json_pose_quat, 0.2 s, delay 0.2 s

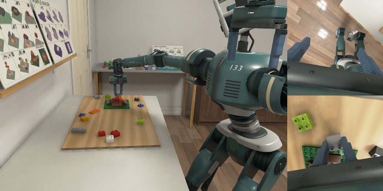R 261 -769 854, -1 -1 -100, -100 5 1, 30. L 325 273 1236, 0 0 -100, 0 -100 0, 110. Base. Camera 826 656 1310, -45 -84 -29, -89 46 3
{"right": {"position": [0.261, -0.769, 0.854], "rotation": [0.007, 0.691, -0.723, 0.002], "gripper": 0.030}, "left": {"position": [0.325, 0.273, 1.236], "rotation": [0.000, -1.000, 0.000, 0.000], "gripper": 0.110}, "base": [0.000, 0.000, 0.000]}

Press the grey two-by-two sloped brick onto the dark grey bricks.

{"right": {"position": [0.295, -0.731, 0.899], "rotation": [0.005, 0.850, -0.527, -0.001], "gripper": 0.017}}
